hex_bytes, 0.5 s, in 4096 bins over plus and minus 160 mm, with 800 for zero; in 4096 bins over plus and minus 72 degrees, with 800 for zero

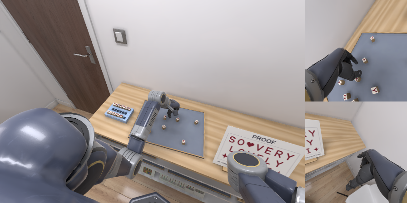R 536 445 -61, 0 100 0, 98 0 19, 72, tips 15 -12 123, 15 106 124, 6 44 75, -10 40 66, -22 39 60. L 123 628 468, 2 100 -2, -79 0 -61, 13, tips 15 -27 125, 15 -67 126, 6 -43 74, -10 -41 66, -22 -39 59. Base. Head 32 47. Camera 701, 0 73 68, 100 0 0

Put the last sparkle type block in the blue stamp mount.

80080080080080080040E80080080080080080080080080080080080080080080091A6AC8C67FD7DE866DF0800800800800800800800800800800800800800800800800800800800800
